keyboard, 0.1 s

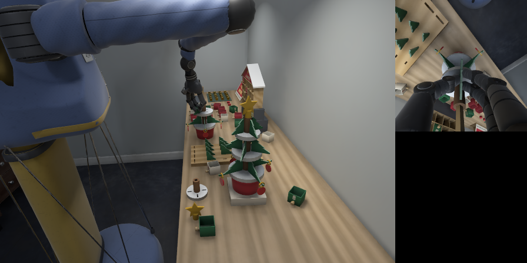R -23 416 1184, 13 97 21, -71 -6 70, 0, tips 0 -11 176, 15 10 178, -15 9 177. Base. Camera 611, -3 43 90, 100 6 0

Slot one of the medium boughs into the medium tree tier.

> thumb 0 -10 5 index 0 7 4 middle 0 7 4
